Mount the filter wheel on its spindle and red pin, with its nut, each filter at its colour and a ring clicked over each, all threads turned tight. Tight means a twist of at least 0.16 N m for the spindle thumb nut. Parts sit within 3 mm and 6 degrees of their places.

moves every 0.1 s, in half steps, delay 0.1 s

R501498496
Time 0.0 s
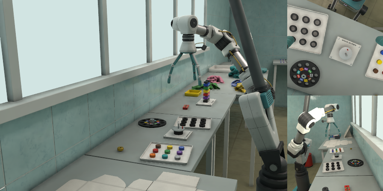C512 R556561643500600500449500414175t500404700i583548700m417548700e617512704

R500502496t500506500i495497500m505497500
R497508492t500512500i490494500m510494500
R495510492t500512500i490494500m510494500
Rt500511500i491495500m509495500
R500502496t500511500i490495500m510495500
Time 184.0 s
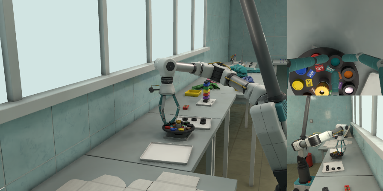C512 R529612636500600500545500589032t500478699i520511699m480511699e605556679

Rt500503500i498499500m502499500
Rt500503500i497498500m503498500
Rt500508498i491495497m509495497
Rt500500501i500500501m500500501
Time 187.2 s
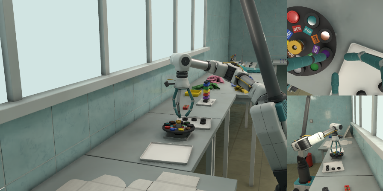C512 R551608653499600500540500592042t500472700i524514700m477514700e630558690

R604524575499486497500e625536521
R602528574501488498500
R597534570501490498500
R587538564501492498500
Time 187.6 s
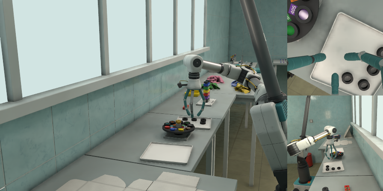C512 R569612666499600500532500595043t500472700i524514700m476514700e651564694

R567540548
R542536529
R521526512
hold
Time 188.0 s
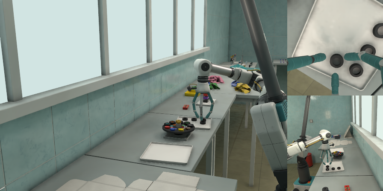C512 R582619676500600500529500596043t500472700i524514700m476514700e666570694

hold
hold
R501498498
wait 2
R499508497
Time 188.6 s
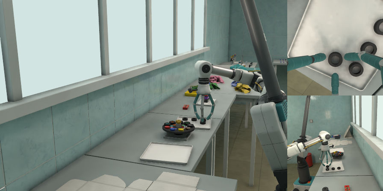C512 R583621677500600500529500596043t500472700i524514700m476514700e667571694

R499518497
R499524497
R501520498t500504500i497499500m502499500
R501514498t500506500i495497500m504497500
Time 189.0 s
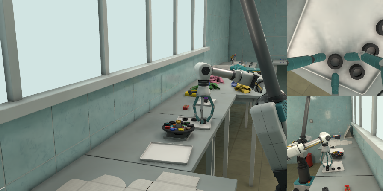C512 R583624677500600500529500596043t500472700i524514700m476514700e667572694

Rt500506500
R501504498t500506500i496497500m504498500
Rt500506500i496497500m505498500
Rt500501500i495497500
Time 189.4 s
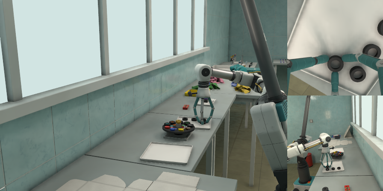C512 R583626677500600500529500596031t500479700i519511700m480511700e668573694

Rt500504498i495497498m505497498
Rt500511496i487493495m512492495
Rt500517494i480489492m519488492
Rt500517494i479488492m521488492
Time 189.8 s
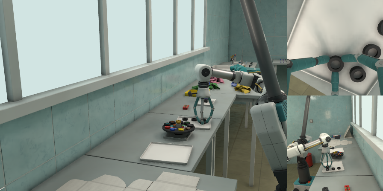C512 R583626677500600500529500596028t500481699i518510699m481511699e668573694

R500496496t500516495
R494486489i479488492
R482474480m521488492
R458458458500496500500e449472504
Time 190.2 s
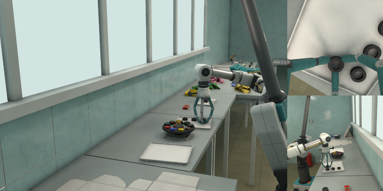C512 R582625676500600500529500596027t500483698i518510699m482511699e668573694

R438448439500492500500
R421444422500486500500
R415444415500480500500
R412446412499474502500
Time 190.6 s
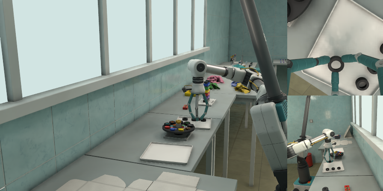C512 R574618668500600500525500597027t500483698i518510699m482511699e655567694

R412450412499472502500
R410454411500470500500e384462474
R411458409500468500500e386460466
R407462408502468501500
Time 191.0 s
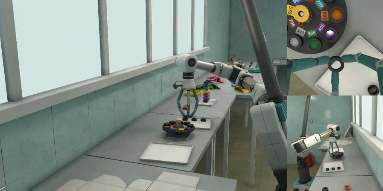C512 R556609652501600500507500600027t500483698i518510699m482511699e635560691

R407466408499468502500
R407474408499472502500
R408486411499474502500
R417506416501480503500t500514496i478488491
